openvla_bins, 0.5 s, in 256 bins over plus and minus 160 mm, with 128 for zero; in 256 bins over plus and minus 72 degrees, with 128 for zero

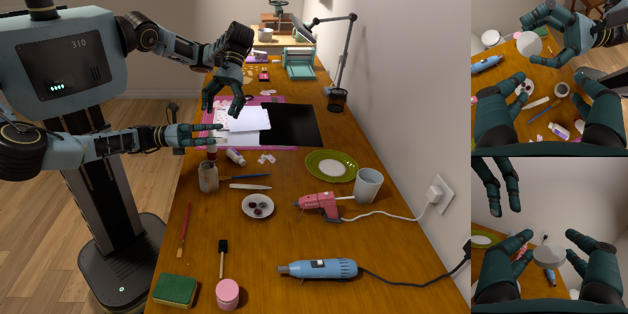R -55 -61 761, 96 -3 -26, -26 13 -96, 47, tips 19 -32 131, 19 31 131, -19 32 131, -19 -32 131. L -44 -136 832, -25 97 -1, -89 -23 40, 69, tips 18 42 131, 19 -43 131, -19 -43 131, -19 43 131. Camera 711, -1 -79 -61

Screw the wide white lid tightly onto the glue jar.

128 128 128 128 128 128 108 128 128 128 128 128 128 128 128 128 128 128 128 125 139 83 139 118 103 122 128 125 128 128 131 128 128 131 128 128 125 128
